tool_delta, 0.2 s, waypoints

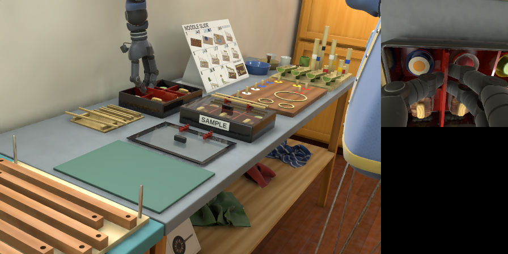R -133 453 1600, 16 99 2, 53 -10 84, 0, tips 0 -11 175, 15 11 178, -15 11 179. Camera 520, 3 35 94, 100 -8 0

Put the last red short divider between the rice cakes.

R501500505t500517492i500485494m500484493
